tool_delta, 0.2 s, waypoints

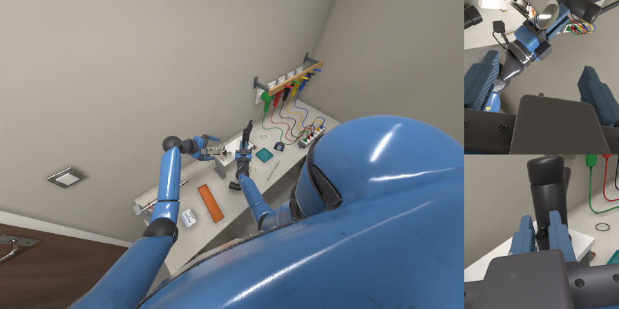R 72 739 623, 7 0 100, 100 0 -7, 19. L -90 619 485, 66 63 41, 33 -74 59, 94. Base. Camera 961, 0 81 59, 100 0 0

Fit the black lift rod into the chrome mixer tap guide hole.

R500500500500500500484
